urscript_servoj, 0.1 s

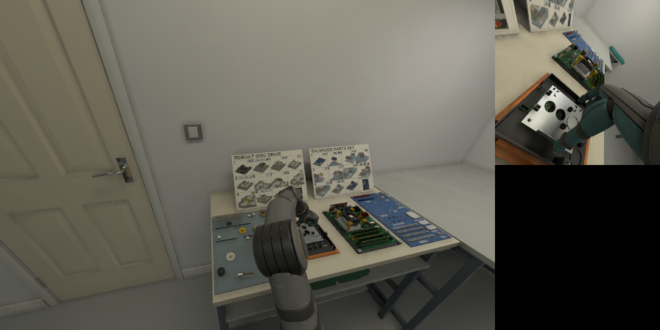R joints -25 34 -50 94 -13 54 85, 485 -206 65, 2 0 -100, -9 -100 0, 55, tips 12 -7 104, 13 85 105, 5 36 62. Torso joints 427. Base. Camera 30 142 629, 87 -16 -46, -18 -98 0
servoj([-0.4303, 0.5910, -0.8680, 1.6341, -0.2318, 0.9422, 1.4858])
rq_move(81)
set_thumb([0.012, -0.007, 0.104])
set_index([0.013, 0.085, 0.105])
set_middle([0.005, 0.036, 0.062])
set_torso([0.427])
set_base([0.000, 0.000, 0.0000])

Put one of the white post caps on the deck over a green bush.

servoj([-0.4366, 0.5863, -0.8652, 1.6335, -0.2362, 0.9400, 1.4788])
rq_move(87)
set_thumb([0.012, -0.004, 0.105])
set_index([0.013, 0.083, 0.105])
set_middle([0.005, 0.037, 0.062])
